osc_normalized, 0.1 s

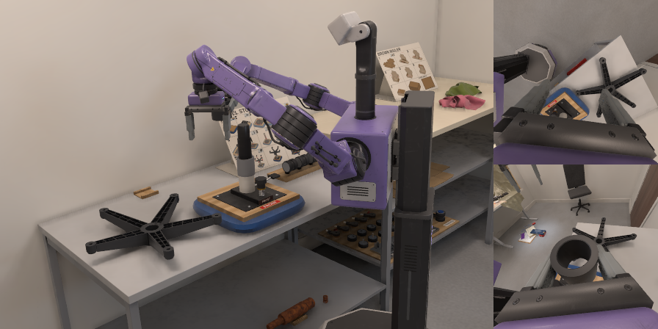R 571 -59 1110, 8 86 -50, 99 -10 -1, 73. L 440 344 1133, 0 0 -100, 98 17 0, 94. Base. Camera -206 1754 1600, 33 -88 -34, -94 -34 -6

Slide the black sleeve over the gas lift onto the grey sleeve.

[-0.113, -0.029, -0.021, 0.005, 0.003, 0.037, -0.45, 0.000, 0.000, 0.000, 0.000, 0.000, 0.000, -1.00, 0.000, 0.000, 0.000]
